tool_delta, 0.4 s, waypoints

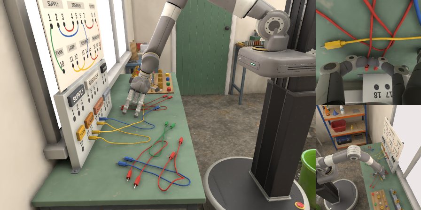R -156 471 1032, -41 91 -6, -1 -7 -100, 0, tips 0 -14 157, 30 120 161, 0 6 160, -30 103 173. Camera 479, -2 41 91, 100 4 0

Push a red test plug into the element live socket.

R500478493502499500500t500505498i500487509m500489494r500494502
